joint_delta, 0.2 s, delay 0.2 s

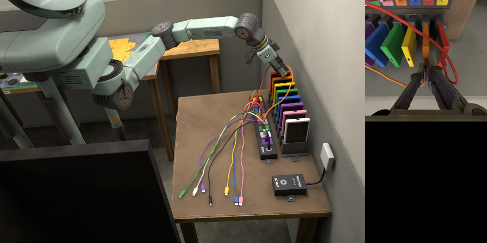R joints -74 97 78 96 100 72 148, 830 238 957, 55 7 -83, -12 99 0, 6. Torso joints 618. Base. Camera 720 -829 1665, -22 72 -66, 97 17 -15

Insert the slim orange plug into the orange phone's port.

R503497505495499500502510
